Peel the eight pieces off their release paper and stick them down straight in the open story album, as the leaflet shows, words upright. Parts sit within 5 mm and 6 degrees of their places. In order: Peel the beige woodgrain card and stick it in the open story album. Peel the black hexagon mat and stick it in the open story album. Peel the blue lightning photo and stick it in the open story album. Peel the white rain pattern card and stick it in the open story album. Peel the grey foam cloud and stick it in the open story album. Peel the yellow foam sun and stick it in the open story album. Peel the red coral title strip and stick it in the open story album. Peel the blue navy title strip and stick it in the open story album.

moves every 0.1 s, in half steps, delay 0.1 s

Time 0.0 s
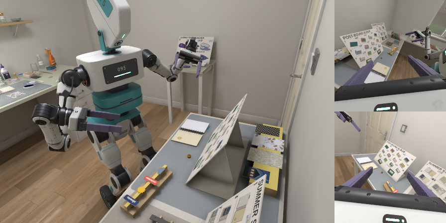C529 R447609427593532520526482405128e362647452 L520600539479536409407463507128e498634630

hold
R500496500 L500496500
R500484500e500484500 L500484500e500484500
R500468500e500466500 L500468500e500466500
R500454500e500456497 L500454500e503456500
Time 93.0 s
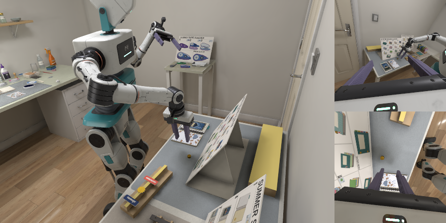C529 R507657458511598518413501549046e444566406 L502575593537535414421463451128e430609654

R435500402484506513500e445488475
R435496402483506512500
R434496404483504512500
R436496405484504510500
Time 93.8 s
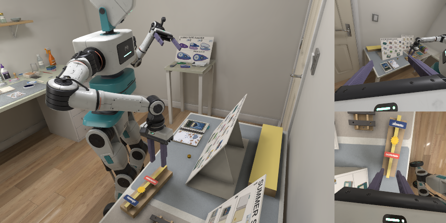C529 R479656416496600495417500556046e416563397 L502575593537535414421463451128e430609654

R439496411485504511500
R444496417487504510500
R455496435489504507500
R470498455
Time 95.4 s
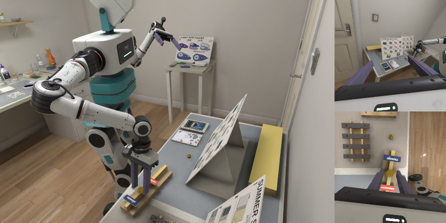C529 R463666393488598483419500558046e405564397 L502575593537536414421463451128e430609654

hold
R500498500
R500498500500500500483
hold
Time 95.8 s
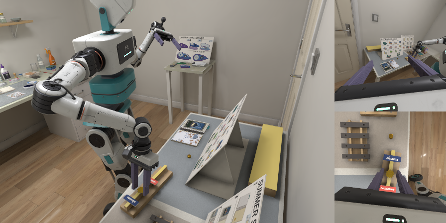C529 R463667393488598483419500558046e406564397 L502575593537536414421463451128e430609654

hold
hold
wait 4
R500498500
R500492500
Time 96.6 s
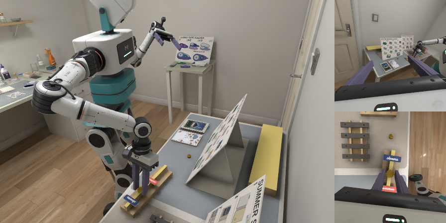C529 R463667393488598483419500559033e406564397 L502575593537536414421463451128e430609654

R502478504500494500500
R507468511500488500500
R513470521500478500500
R520478529500468500500
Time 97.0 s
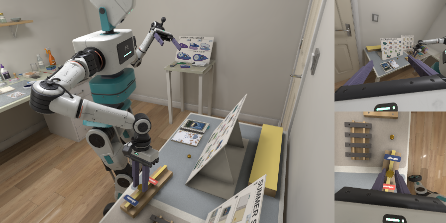C529 R464662394489598482416501555033e404564397 L502575593537535414421463451128e430609654

R523484535500462500500
R523490538500462500500
R523494538500464500500
R523496538502464501500
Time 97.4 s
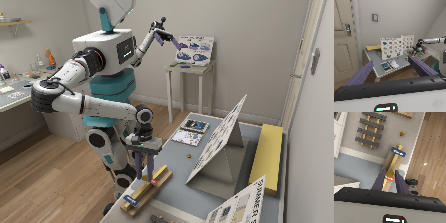C529 R469659401494598480405501531033e406563397 L502575593537536414421463451128e430609654

R523498538502462501500
R522500536500462500500
R523500535501464498500
R523500535501464498500
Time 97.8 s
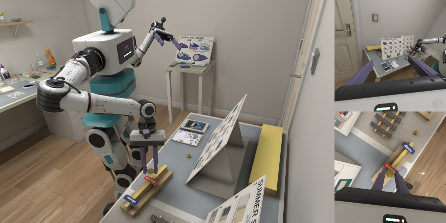C529 R474658409499598479400500503033e410563397 L502575593537536414421463451128e430609654

R522500533500462500500e521494499
R520500535500462500500e524492502
R520500535500464500500
R520502535500464500500
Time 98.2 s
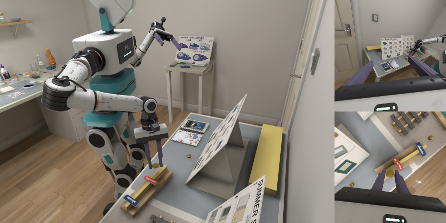C529 R479658417506598480403500474033e414562397 L502575593537536414421463451128e430609654

R522502533501462498500
R522500533501462498500
R519500534500464500500
R520500535500464500500
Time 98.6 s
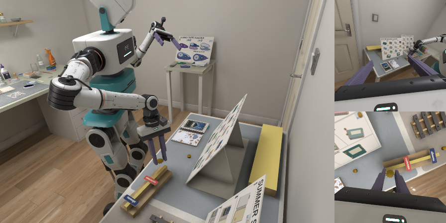C529 R483658424511598482414501448033e418562398 L502575593537536414421463451128e430609654

R522502533500462500500
R519502534500462500500
R519500534500464500500
R519500534500464500500e525492505
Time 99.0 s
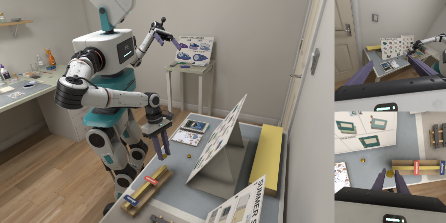C529 R488659432516598486432500426033e423563399 L502575593537536414421463451128e430609654

R519500534502462501500
R522500533503462500500
R519500534501464498500
R519500534500464500500
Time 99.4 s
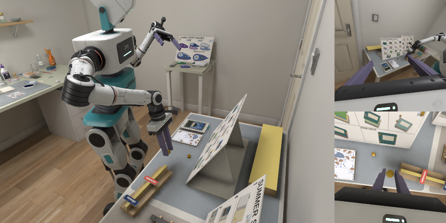C529 R492659439518598491456500410033e428562400 L502575593537535414421463451128e430609653

R519500534500462500500
R519502534500462500500
R519502534500464500500e528492510 Le502500501
R518500535500464500500
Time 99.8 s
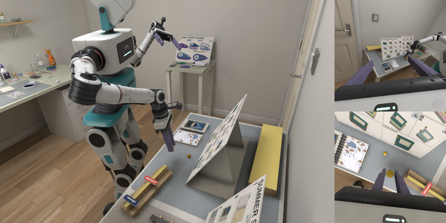C529 R496659447520598496483500401033e433562402 L502575593537536414421463451128e430609653

R519498537500462500500
R519500537501462498500
R518502535501464498500
R518500535500464500500
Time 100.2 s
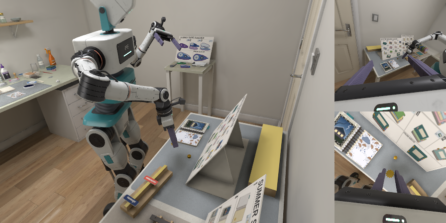C529 R500659455521598502512500401033e439560404 L502575593537536414421463451128e430609654

R519500537500462500500
R519500537500462500500
R519502537500464500500e532494518 Le502500501
R519502537500464500500e533496522
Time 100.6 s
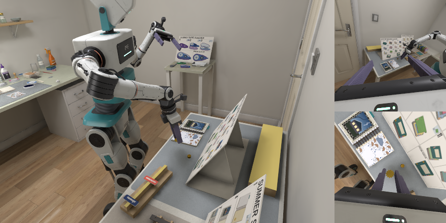C529 R504659462519598508539500408033e446561407 L502575593537536414421463451128e430609654

R519500537500464500500e530498520 Le502502501
R518500538500462500500e531502523
R519502539501462498500e532500524 Le497498497
R519504539501464498500e532508527
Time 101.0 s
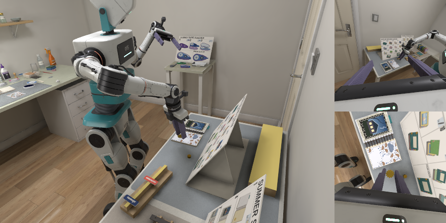C529 R509659471516598513563500423033e453560412 L502574593537536414421463451128e431610654

R521504541500464500500
R519510539500462500500
R518512535501464498500
R513516529501470498500
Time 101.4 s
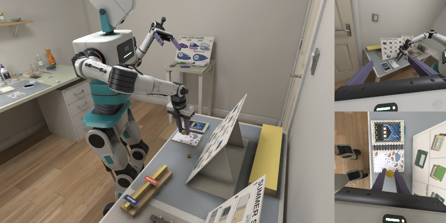C529 R513661479512598517582500443033e460562418 L502575593537536414421463451128e431610654

R508512515500484500500
R502504504500494500500
R500500500
hold
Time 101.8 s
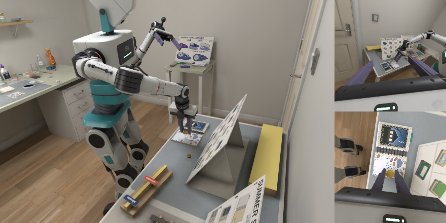C529 R515663483509598519590500456033e463564421 L502575593537536414421463451128e431610654

R500504500
R501520498
R501538498
R500542500
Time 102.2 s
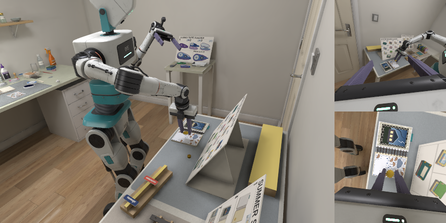C529 R515665483510598519590500456033e463565421 L502575593537535414421463451128e431610654

R500538500
R500530500
R501520498499500502510
R500510500499500502506
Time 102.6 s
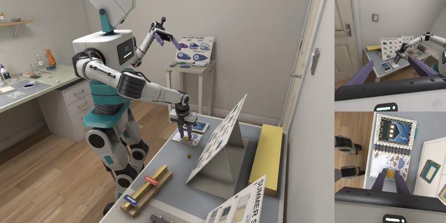C529 R515673483509598519590500456033e464570423 L502575593537536414421463451128e431610654

hold
R500500500
hold
hold
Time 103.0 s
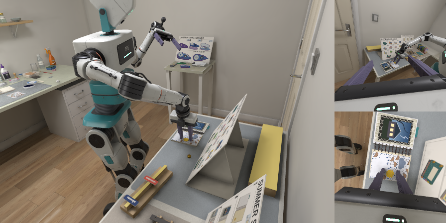C529 R515674483509598518590500456039e465570424 L502575593537536414421463451128e431610654

hold
hold
R502492501
R502486501500500500461
R502488501
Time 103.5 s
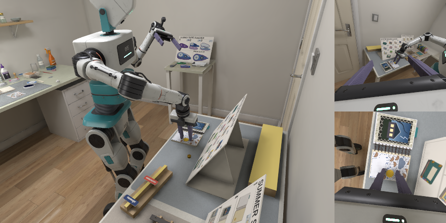C529 R515673483509598518590500456039e465570423 L502575593537536414421463451128e431610654

R500492503500502500500
hold
R500500503
R502504504
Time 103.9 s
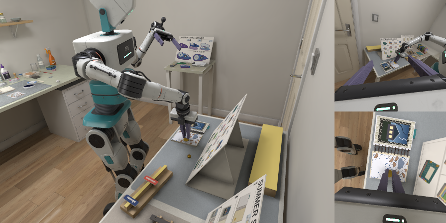C529 R515672484509598518589500455003e465569423 L502575593537535414421463451128e431610654

R502508504
R500512503
R500514500e503502505
R500510500
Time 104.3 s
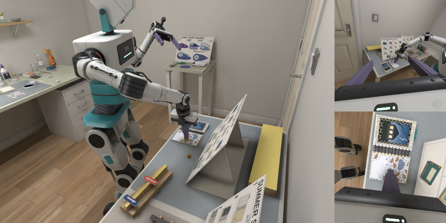C529 R516674484509598518589500455000e465570424 L502575593537535414421463451128e431610654

hold
hold
hold
R500480497500508500500
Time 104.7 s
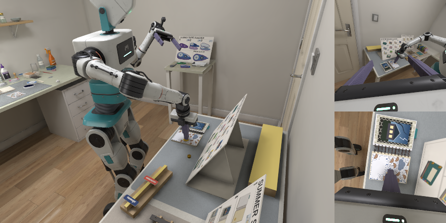C529 R516674484509598518589500455000e466570425 L502575593537535414421463451128e430609654

R499456492501516498533
R494440476503524497500
R482442459503532500500
R475456446503538500500
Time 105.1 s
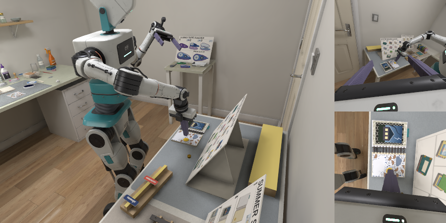C529 R514664481513598517582500443008e462565420 L502575593537535414421463451128e430609654

R473470439501538498500
R471482437501538498500e447484461
R471490437501538498500e444484461
R471494437502538501500
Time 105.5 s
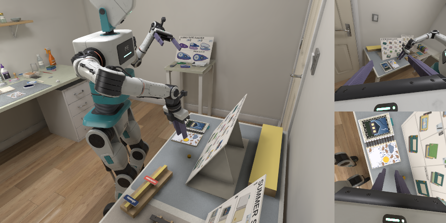C529 R508658467519597514562499422033e450560410 L502575593537535414421463451128e430610654

R471496437500538500500
R470500436501536498500
R471496437501536498500
R471496437501538498500
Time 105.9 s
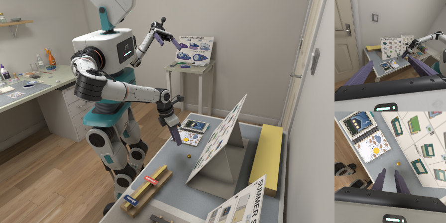C529 R502657454523597510537500407033e437560403 L502575593537535414421463451128e430609653

R473498439498538499500
R473498439498538499500
R473498439500538497500
R471498437500538497500
